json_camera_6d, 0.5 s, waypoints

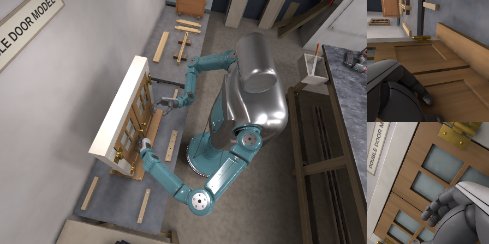R -122 -55 853, -32 68 -66, -92 -39 4, 36, tips 15 21 124, 21 72 125, 4 72 125. L -262 139 941, -74 17 65, -19 87 -45, 11, tips 16 -28 124, 15 -65 125, 6 -44 75. Base. Camera 1098, 7 -44 -89
{"right": {"position": [-0.122, -0.055, 0.853], "rotation": [0.233, -0.622, -0.748, -0.919, -0.392, 0.040], "gripper": 0.036, "thumb": [0.015, 0.021, 0.124], "index": [0.021, 0.072, 0.125], "middle": [0.004, 0.072, 0.125]}, "left": {"position": [-0.262, 0.139, 0.941], "rotation": [0.644, 0.453, 0.617, -0.187, 0.874, -0.448], "gripper": 0.011, "thumb": [0.016, -0.028, 0.124], "index": [0.015, -0.065, 0.125], "middle": [0.006, -0.044, 0.075]}, "base": [0.000, 0.000, 0.000]}

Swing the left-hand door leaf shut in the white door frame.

{"right": {"position": [-0.115, -0.062, 0.857], "rotation": [0.232, -0.622, -0.748, -0.919, -0.391, 0.040], "gripper": 0.069, "thumb": [0.015, 0.004, 0.124], "index": [0.021, 0.089, 0.125], "middle": [0.004, 0.089, 0.125]}, "left": {"position": [-0.236, 0.153, 0.934], "rotation": [0.647, 0.469, 0.601, -0.211, 0.868, -0.449], "gripper": 0.033, "thumb": [0.015, -0.013, 0.124], "index": [0.015, -0.081, 0.125], "middle": [0.006, -0.044, 0.074]}, "base": [0.000, 0.000, 0.000]}
